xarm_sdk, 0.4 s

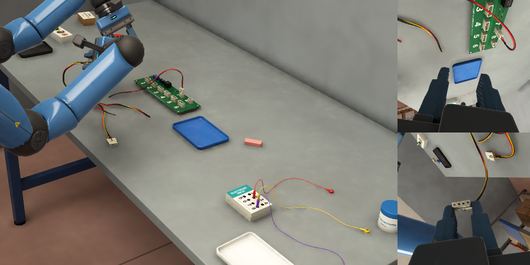R 535 191 171, -12 88 -47, -36 -48 -80, 22. L 679 248 149, 32 -51 -80, 92 -4 39, 38. Camera 42 -1247 859, 43 74 -51, 88 -48 4
right.set_servo_cartesian([534.5, 191.2, 170.6, -120.2, 22.0, -4.5])
right.set_gripper_position(196)
left.set_servo_cartesian([679.1, 248.5, 149.4, 154.0, 27.2, 75.0])
left.set_gripper_position(340)

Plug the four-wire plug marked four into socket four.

right.set_servo_cartesian([550.9, 188.2, 171.1, -108.3, 1.4, 12.8])
right.set_gripper_position(2)
left.set_servo_cartesian([642.4, 231.9, 154.3, 175.9, 51.2, 98.2])
